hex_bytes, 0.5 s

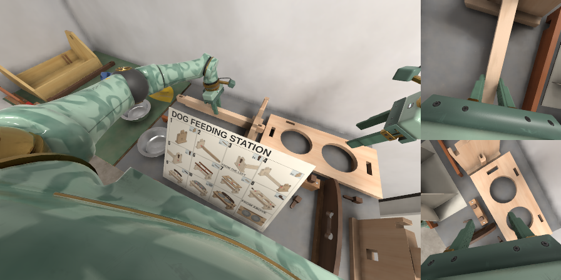R 405 313 218, -19 96 20, 70 -1 72, 74. L 35 503 495, 22 97 -13, -46 -2 -89, 26. Base. Camera 574, 0 84 54, 100 0 0

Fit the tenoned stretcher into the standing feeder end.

80080080080080080054180C80182A7F682C801FFF800800800
